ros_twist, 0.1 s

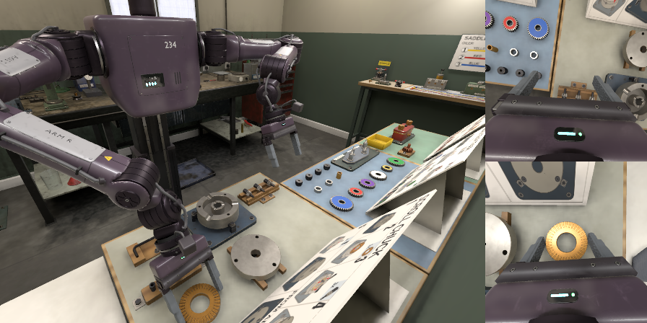R 591 -172 883, 52 5 -85, 10 -99 0, 86. L 441 251 1015, 45 3 -89, 7 -100 0, 110. Base. Camera 859 -283 1375, -67 55 -49, 63 77 1

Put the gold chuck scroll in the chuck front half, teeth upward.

right_twist: {linear: {x: -0.024, y: 0.023, z: 0.100}, angular: {x: 0.02, y: -0.04, z: 0.00}}
right_gripper: {position: 0.076}
left_twist: {linear: {x: 0.000, y: 0.000, z: 0.000}, angular: {x: 0.00, y: 0.00, z: 0.00}}
left_gripper: {position: 0.110}
cmd_vel: {linear: {x: 0.000, y: 0.000}, angular: {z: 0.00}}
